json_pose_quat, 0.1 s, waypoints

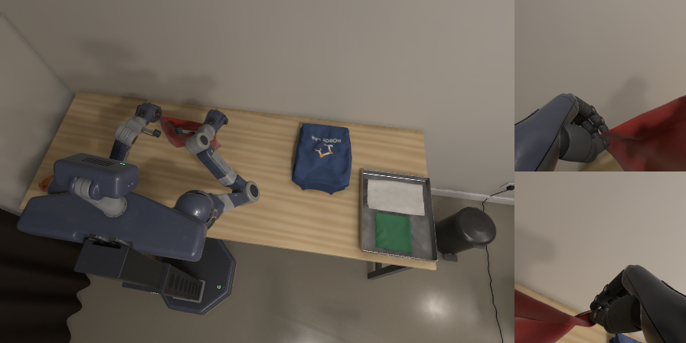R 540 -159 353, 44 -7 -90, 89 -13 44, 0, tips 14 39 125, 21 51 126, 3 48 126, -13 47 121, -28 49 109. L 534 109 347, 43 -2 -90, -90 3 -43, 0, tips 16 -43 124, 21 -58 124, 4 -51 126, -13 -50 122, -28 -51 109. Base. Camera -178 -463 1460, 42 8 -91, 16 -99 -1
{"right": {"position": [0.540, -0.159, 0.353], "rotation": [0.172, 0.738, 0.636, 0.148], "gripper": 0.000, "thumb": [0.014, 0.039, 0.125], "index": [0.021, 0.051, 0.126], "middle": [0.003, 0.048, 0.126], "ring": [-0.013, 0.047, 0.121], "little": [-0.028, 0.049, 0.109]}, "left": {"position": [0.534, 0.109, 0.347], "rotation": [0.152, -0.676, 0.703, -0.162], "gripper": 0.000, "thumb": [0.016, -0.043, 0.124], "index": [0.021, -0.058, 0.124], "middle": [0.004, -0.051, 0.126], "ring": [-0.013, -0.050, 0.122], "little": [-0.028, -0.051, 0.109]}, "base": [0.000, 0.000, 0.000]}

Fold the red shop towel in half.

{"right": {"position": [0.541, -0.160, 0.352], "rotation": [0.170, 0.739, 0.635, 0.149], "thumb": [0.016, 0.054, 0.120], "index": [0.020, 0.043, 0.122], "middle": [0.004, 0.044, 0.124]}, "left": {"position": [0.535, 0.108, 0.347], "rotation": [0.147, -0.679, 0.702, -0.157], "thumb": [0.016, -0.052, 0.120], "index": [0.021, -0.056, 0.123], "middle": [0.004, -0.047, 0.124], "little": [-0.028, -0.052, 0.109]}}
